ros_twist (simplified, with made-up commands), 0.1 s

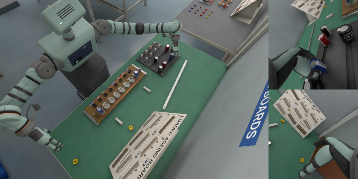R 501 -420 231, 0 0 -100, 100 0 0, 81, tips 13 -10 103, 18 89 104, 3 90 105. L 591 500 52, 0 1 -100, -76 65 0, 28, tips 13 -19 104, 20 -60 105, 5 -59 105. Base. Camera 835 -226 832, -32 34 -89, 77 64 -3

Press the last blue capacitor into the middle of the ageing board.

right_twist: {linear: {x: 0.000, y: 0.000, z: 0.000}, angular: {x: 0.00, y: 0.00, z: 0.00}}
right_gripper: {position: 0.081}
right_thumb: {thumb_x: 0.000, thumb_y: 0.000, thumb_z: 0.000}
right_index: {index_x: 0.000, index_y: 0.000, index_z: 0.000}
right_middle: {middle_x: 0.000, middle_y: 0.000, middle_z: 0.000}
left_twist: {linear: {x: -0.008, y: -0.010, z: 0.098}, angular: {x: 0.00, y: 0.00, z: 0.00}}
left_gripper: {position: 0.013}
left_thumb: {thumb_x: 0.000, thumb_y: 0.000, thumb_z: 0.000}
left_index: {index_x: -0.002, index_y: 0.016, index_z: -0.003}
left_middle: {middle_x: -0.002, middle_y: 0.016, middle_z: -0.004}
cmd_vel: {linear: {x: 0.000, y: 0.000}, angular: {z: 0.00}}
